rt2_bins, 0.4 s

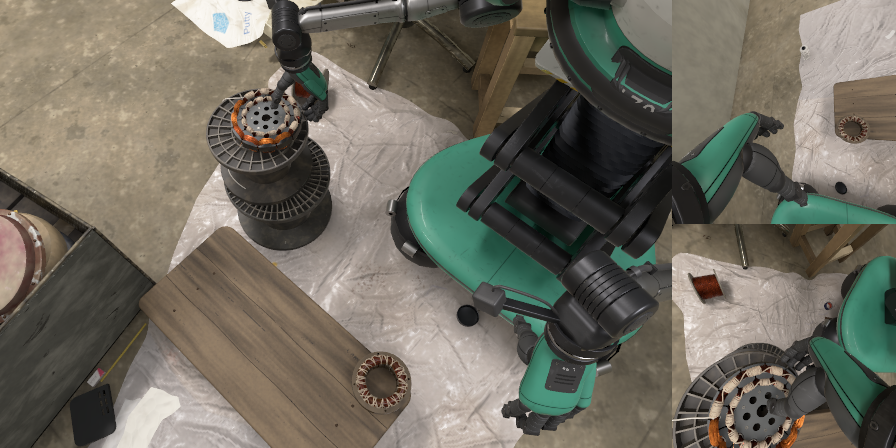R 211 -529 371, 44 -25 -86, -75 43 -51, 60, tips 15 9 125, 21 84 126, 4 84 125, -12 85 122, -27 87 109. L 403 93 527, -27 -19 -94, -78 -54 33, 96, tips 15 12 123, 21 -106 124, 4 -106 125, -13 -107 122, -28 -104 102. Camera 630 -3 1181, -31 -30 -90, -67 74 -2

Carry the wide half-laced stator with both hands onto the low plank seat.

0 128 128 124 128 128 128 96 128 128 128 128 128 128 128 128 128 128 128 128 128 128 128 128 128 128 128 128 128 0 128 128 128 128 128 128 128 128 128 128 128 128 128 128 128
